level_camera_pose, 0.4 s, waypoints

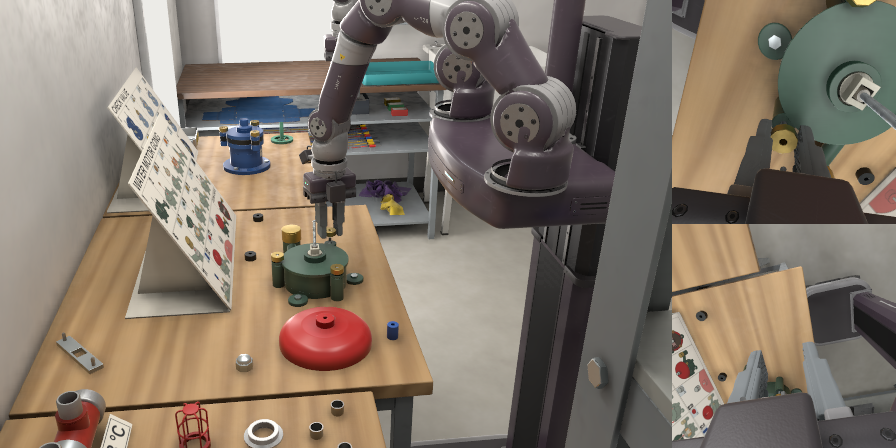R 21 382 1493, 0 100 1, 100 0 9, 35. L -16 601 1236, 0 100 -1, -93 0 -37, 24. Base. Camera 1545, 0 43 90, 100 1 0
R505596623500600501600500509035 L496650559500600499407500463024 B500500500

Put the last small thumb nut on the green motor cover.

L496654559500600500407500464000
